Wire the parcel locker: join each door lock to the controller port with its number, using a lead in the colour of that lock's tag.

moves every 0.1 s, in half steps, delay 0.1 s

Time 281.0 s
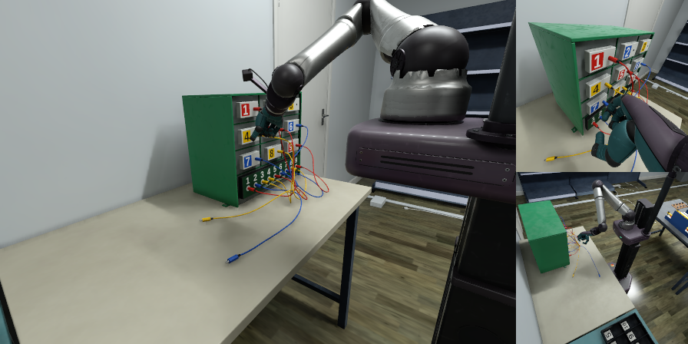C518 R493537442450586512519497598011t517528607i518566608m506544574r490540566l478539560e577450451

R397648495500462500500e411616524
R403650504500464500500e422614515
R408646505500466500500e434614509
R417636506502470501500
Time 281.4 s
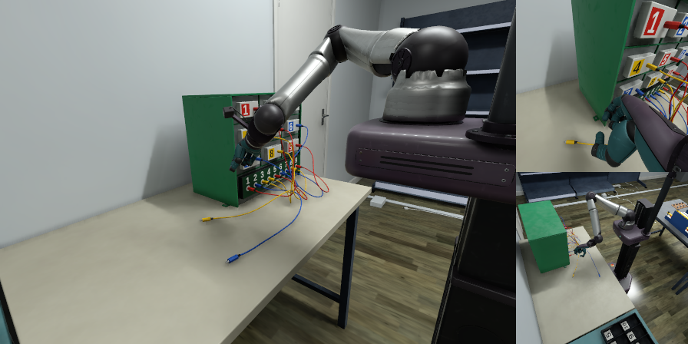C518 R475560440449586501498497600011t517528607i518566608m506544574r490540566l478539560e561468456

R432624505502474501500
R448608504502482501500
R463596503500488500500
R476580502e474566491
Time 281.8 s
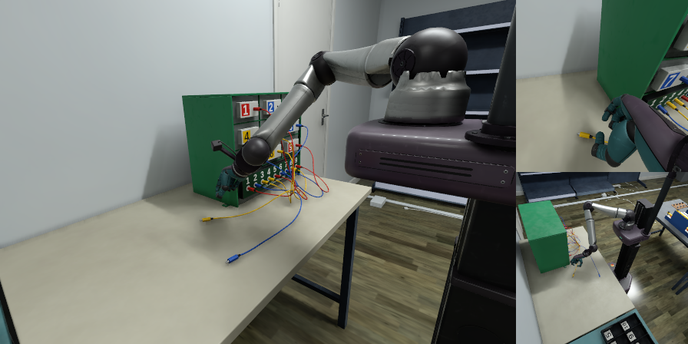C518 R462581440449586494482496598011t517528607i518566608m506544574r490540566l478539560e552484456

R484562501e483554493
R492540501
R497522500
hold
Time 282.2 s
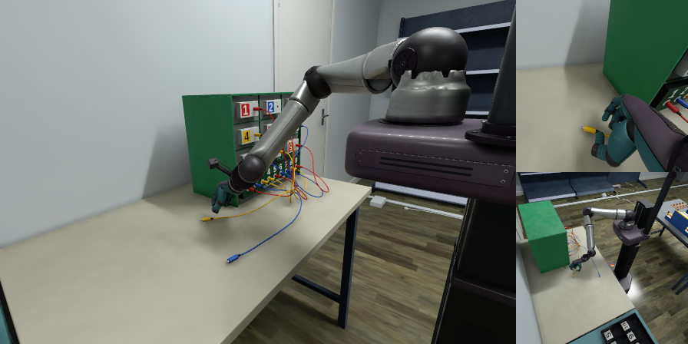C518 R458593440449586492480497598011t517528607i518566608m506544574r490540566l478539560e548494455

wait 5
R502498501
hold
hold
R489512505499494502500
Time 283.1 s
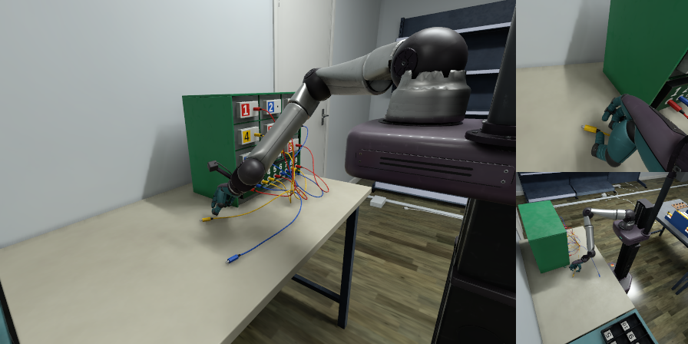C518 R458594441449586493480497598011t517528607i518566608m506544574r490540566l478539560e548495455

R476526505500488503500
R471538506500486503500
R474544506500486500500
R483540503
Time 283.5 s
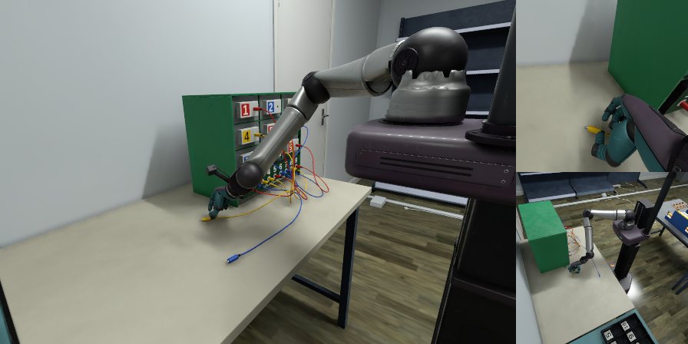C518 R455598441449585490474496597011t517528607i518566608m506544574r490540566l478539560e547497454

R492536501
R498528499
R502522501
hold
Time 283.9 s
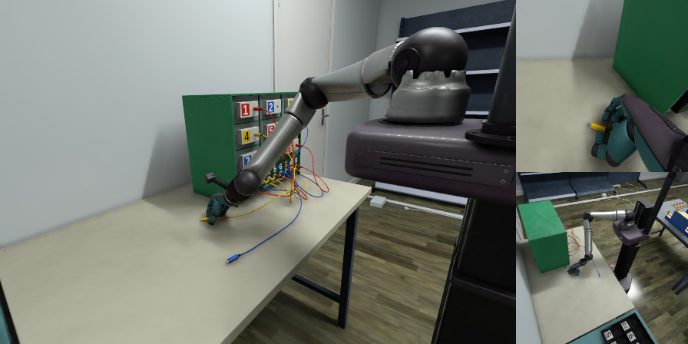C518 R453604442450586488471497596011t517528607i518566608m506544574r490540566l478539560e545501453

hold
hold
Rt499504501i500495500
hold
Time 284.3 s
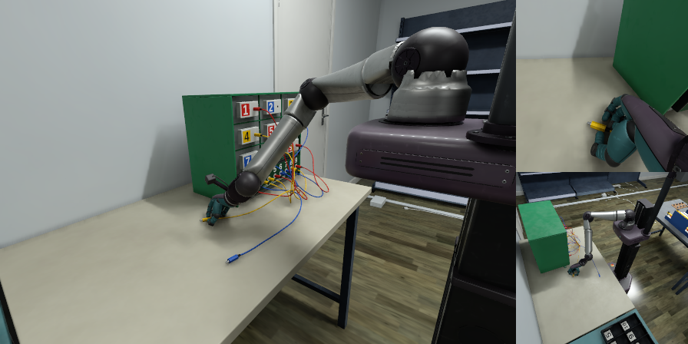C518 R453605442450586488471497596011t518529606i518566608m506544574r490540566l478539560e545502452

Ri500495500
Ri501495500
Rt499502500i501495500
Ri500495500
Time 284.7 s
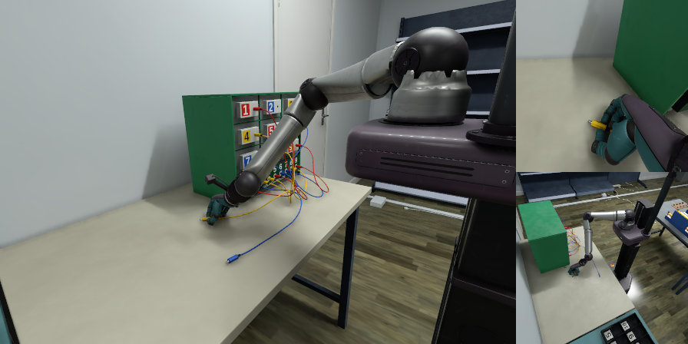C518 R453605442450586488471497596004t519532606i518559608m506544574r490540566l478539560e545502452

Rt499499500i500499499
Rt499503499i501496498m500500499r500500499l501500499
Rt499507497i501493496m500500497r500500497l501500497
Rt499509497i501491496
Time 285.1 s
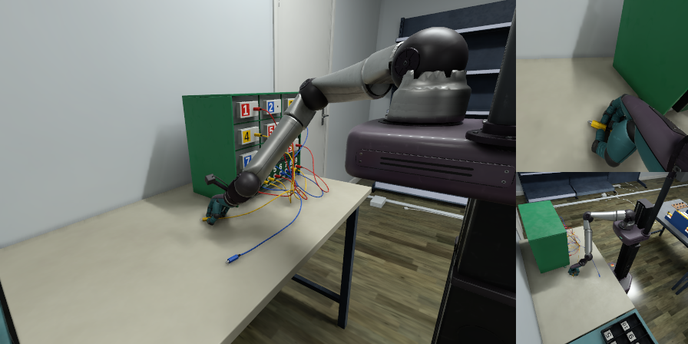C518 R453605442450586488471497596002t519533605i519557607m506544574r490540566l479539559e544502452

Rm500500497r500500497l501500497
Rt500508497i502491496m500500497r500500497l501500497
Rm500500497
Rm500500497r500500497l500500498
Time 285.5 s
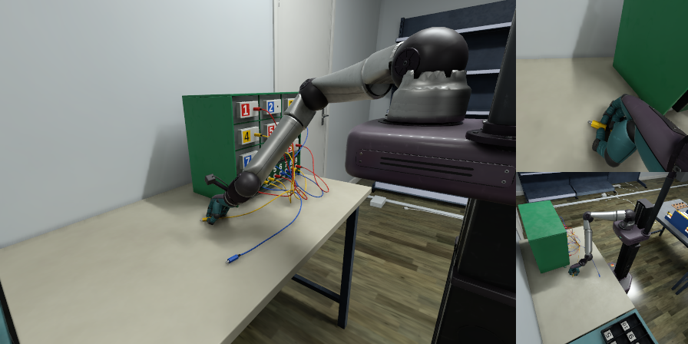C518 R453605442450586488472497596001t519534605i519556607m507544570r490540562l479539555e544502452

Rm500500497r500500497l500500498
hold
Rm500500497r500501497l500501498
R501496498t500512494i502487492m500500497
R501484498t500514493i502486491e509496504
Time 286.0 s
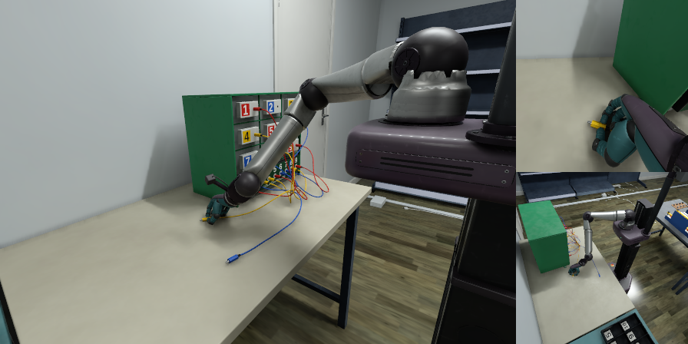C518 R453605442450586488472497596001t519534605i520557608m507544566r490540558l479539553e545502452

R501470498t500515492i502485491m500501498r499501499l500501499e506484505
R503456500t501513493i503487492
R506440499t501509496i502491495m500501499r500501499l500501499
R511420498500502500500t501507497i501493496r500501499l500501499
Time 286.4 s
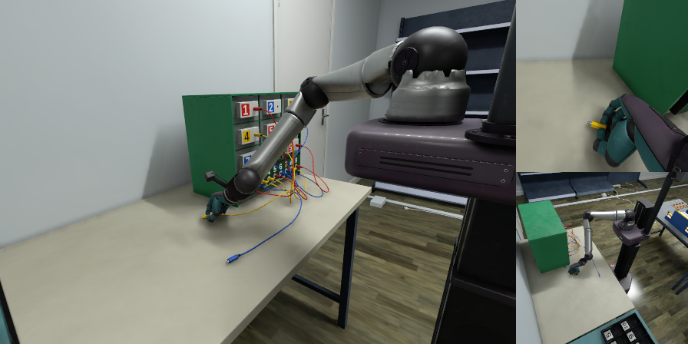C518 R453601442450586488472497596001t518535606i519556608m507545563r490541557l478541551e546500453

R531400495502508501500i501493497r500502499
R561386490500518500500
R595380485500526500500i501492496e563416518
R618380479500534500500t501509495i502490494
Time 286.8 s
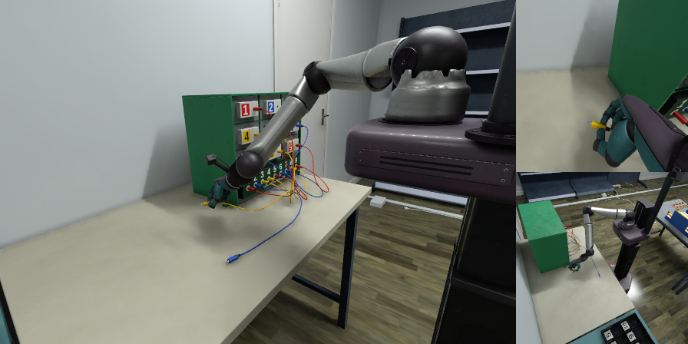C518 R457587441449585490475496597001t518534606i518556608m507545563r490543556l478542551e549488455

R634382478500538500500t501511494i502489493
R639382475500540500500t501512494i503488493
R641382476500540500500t501514493i503486492e576420501
R641382479500540500500t501515492i503485491e578422495
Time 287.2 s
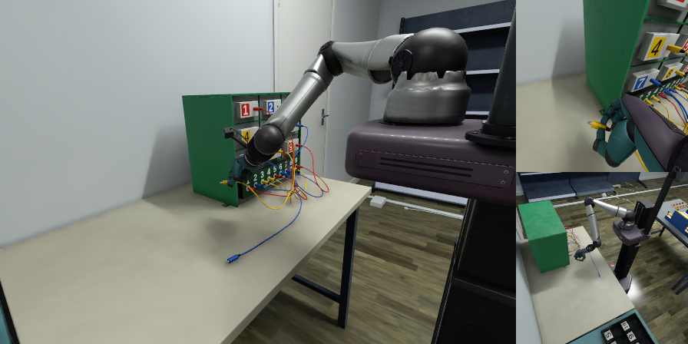C518 R476568438448585500495496600001t518534606i518556608m507545563r490543556l478542551e560474457

R643384490500542500500e590420488
R643386507500542500500e607412478
R640394532500542500500t502515491e633408466
R637402559500540500500e657404446
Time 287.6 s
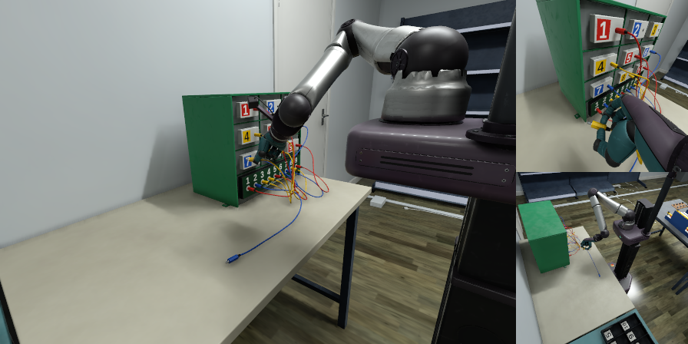C518 R499549437449585512517497598001t518534606i519556608m507545563r490543556l478542551e575461456

R629416588500538500500e673410428
R617428611500536500500e672422415
R607440629500532500500t502511494i502489493e656440407
R600446639500530500500t501507496i501493496e633454408
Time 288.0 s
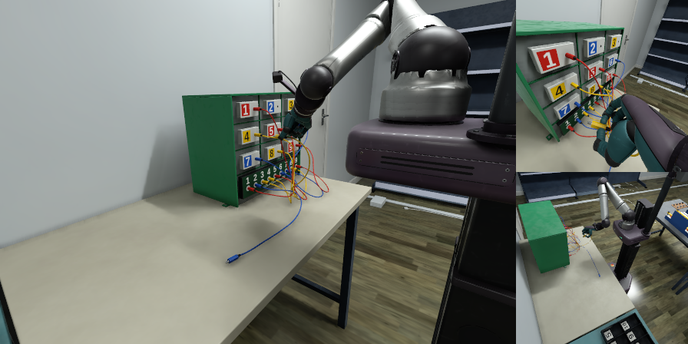C518 R520534449453585523538497592001t518534606i519556608m507545563r490543556l478542551e601446446

R598448645501530498500t501507497e608466415
R596450648501528498500e584476425
R592454650500526500500e563484440
R588456652502524501500e547492455
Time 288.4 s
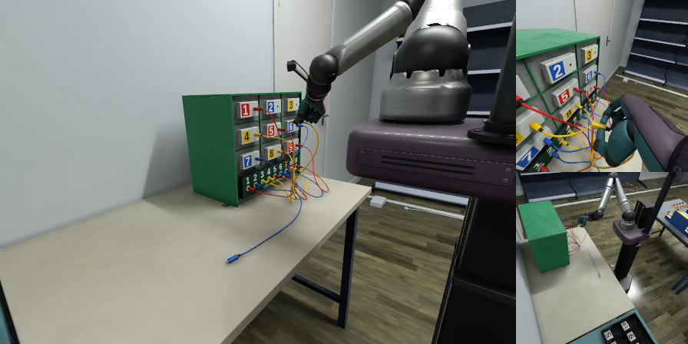C518 R536526472458586530553497585001t518534606i519556608m507545563r490543556l478542551e620440432

R585460655502520501500t501508496i501492496e534502473
R580464659503516500500e521512491
R573468659501512498500t501510495i501491495e513520507
R566474654501510498500t501511494i502489494e503526520
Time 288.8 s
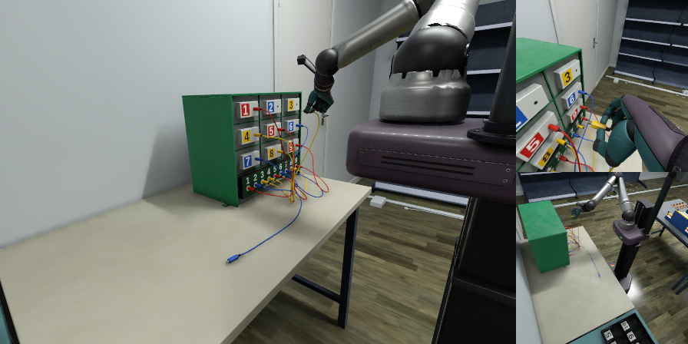C518 R550520498461585535563497578001t518534606i519556608m507545563r490543556l478542551e627439426

R547478643500508500500t501513493i502488493e492530531
R525484629t501514492i502487491e480532542
R498488609502504501500t502516491i499485490e468534551
R476494588
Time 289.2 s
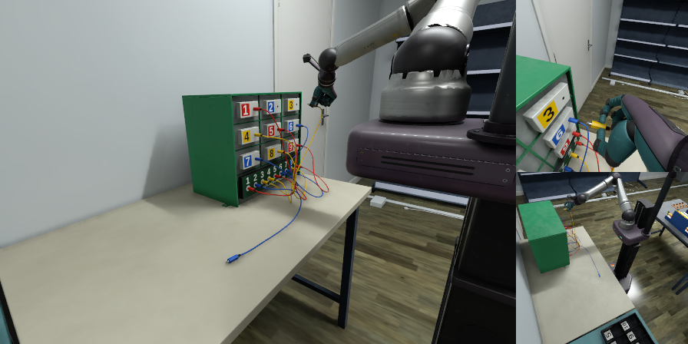C518 R559516522463586536566497575001t518534606i522556608m507545563r490543556l478542551e627444430

R462496566i501486491
R462498546
R470498528t503512494i501490494
Rt502507496i500494497
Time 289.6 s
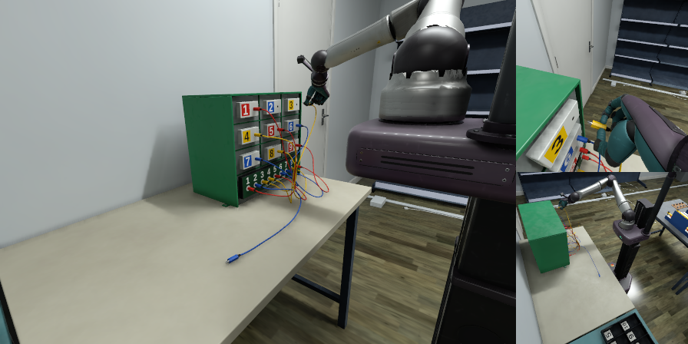C518 R555515535463585537567497574001t518535606i520556608m507545563r490543556l478542551e620448438

hold
Ri499493496
Ri500493496
hold
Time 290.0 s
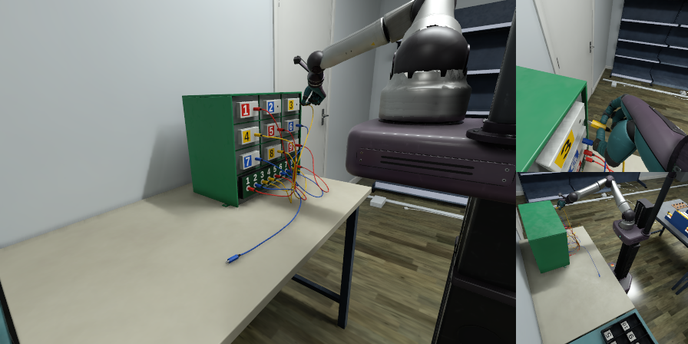C518 R553515537463585537567497574001t519534606i519556608m507545563r490543556l478542551e618449439

hold
hold
R499498494
hold
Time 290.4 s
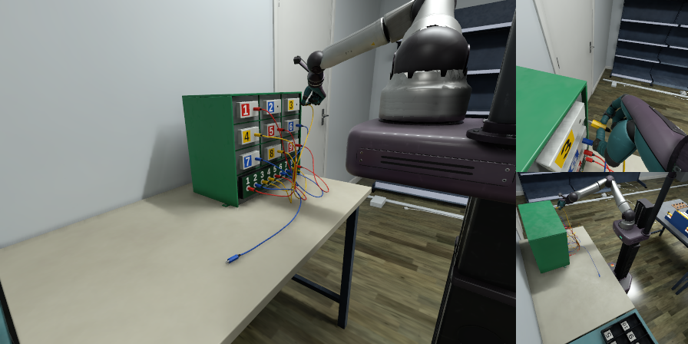C518 R553515537463585537567497574001t519534606i518556608m507545563r490543556l478542551e618449439

R499496494
hold
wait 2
R490500500
R480502503
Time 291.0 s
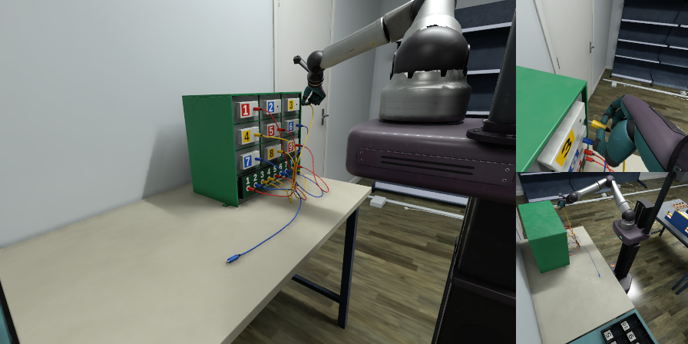C518 R553515537463585537567497574001t519534606i518556608m507545563r490543556l478542551e618449439

R476502505
R478500506
R485498507
R490496507
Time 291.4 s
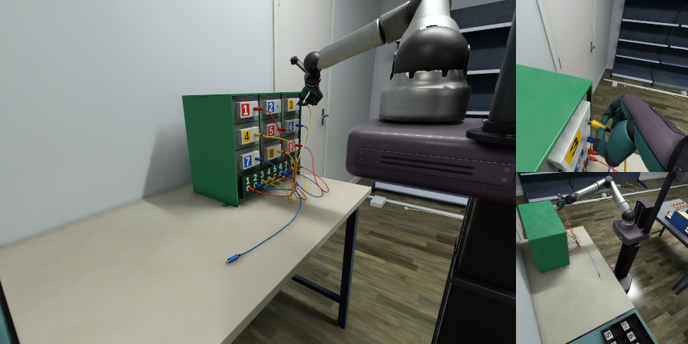C518 R549516538463585537567497574001t519534606i518556608m507545563r490543556l478542551e616449441

R495496506
R494494508t502508496i502491495
Rt502510495i502490494
Rt503512494i502488493
